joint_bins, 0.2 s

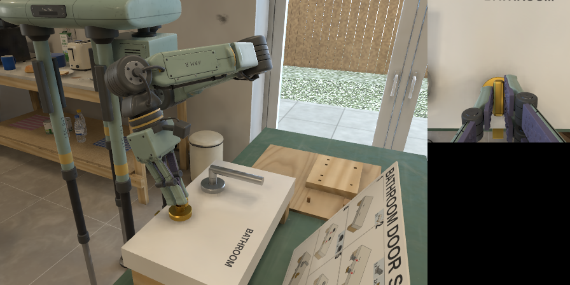R joints 15 113 84 104 87 98 -111, 468 -460 164, 38 -6 -92, -15 -99 0, 11. Torso joints 592. Base. Camera 710 -949 529, -29 86 -42, 95 32 -1

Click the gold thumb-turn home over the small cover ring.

128 128 128 128 128 128 128 1 127 128 128 128
